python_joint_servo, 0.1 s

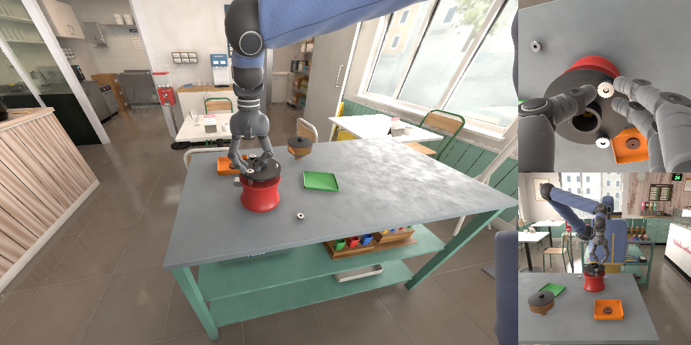R joints 138 25 -115 117 -67 37 102, 620 -45 1036, 0 0 -100, 19 98 0, 20, tips 0 -22 177, 15 21 178, -15 21 178. Torso joints 502. Camera 143 -15 1336, 82 -10 -57, -12 -99 0
arm.servo_j([2.409, 0.428, -2.005, 2.047, -1.170, 0.639, 1.776])
arm.gripper.move(0.020)
arm.move_thumb(0.000, -0.022, 0.177)
arm.move_index(0.015, 0.021, 0.178)
arm.move_middle(-0.015, 0.021, 0.178)
torso.move(0.502)

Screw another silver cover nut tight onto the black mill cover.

arm.servo_j([2.403, 0.430, -2.011, 2.051, -1.161, 0.633, 1.651])
arm.gripper.move(0.022)
arm.move_thumb(0.000, -0.023, 0.177)
arm.move_index(0.015, 0.022, 0.178)
arm.move_middle(-0.015, 0.022, 0.178)
